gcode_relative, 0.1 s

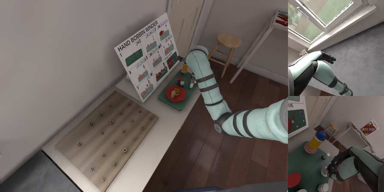R 72 -657 78, 0 0 -100, -80 -59 0, 20, tips 12 23 105, 20 56 106, 5 55 105. L 538 159 318, 0 0 -100, -100 0 0, 81, tips 13 10 103, 18 -89 104, 3 -90 105. Base. Camera 402 -136 612, -7 -60 -79, -100 8 3

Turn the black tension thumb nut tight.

T1 G91 G1 X-0.3 Y0.2 Z0.0 A0.0 B0.0 C10.5 S23.4
T1 M100 (thumb) 0.0 -1.9 0.3
T1 M100 (index) 0.1 1.9 0.3
T1 M100 (middle) -0.1 1.8 0.3
